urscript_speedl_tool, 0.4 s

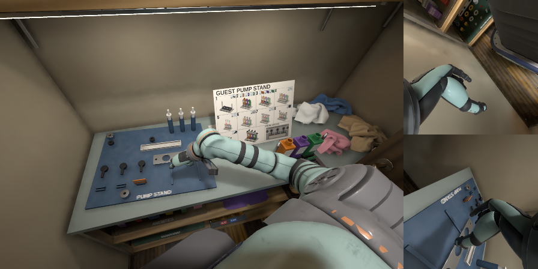R -70 542 330, -6 94 33, -98 0 -19, 39, tips 13 4 104, 13 74 106, 5 36 62. L -288 871 -235, 5 85 -53, 41 -50 -76, 39, tips 13 -4 104, 12 -75 105, 6 -36 62. Base. Head -31 46. Camera 1482, 1 74 67, 100 -2 0

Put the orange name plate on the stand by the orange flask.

speedl(in_tool([-0.003, 0.241, 0.040, 0.02, -0.01, 0.02]), a=5) # right
rq_move(131) # right
set_thumb([0.000, 0.000, 0.000]) # right
set_index([0.000, 0.000, 0.000]) # right
set_middle([0.000, 0.000, 0.000]) # right
speedl(in_tool([0.000, 0.000, 0.000, 0.00, 0.00, 0.00]), a=5) # left
rq_move(131) # left
set_thumb([0.000, 0.000, 0.000]) # left
set_index([0.000, 0.000, 0.000]) # left
set_middle([0.000, 0.000, 0.000]) # left
set_base([0.000, 0.000, 0.000])
set_head([0.00, 0.00])
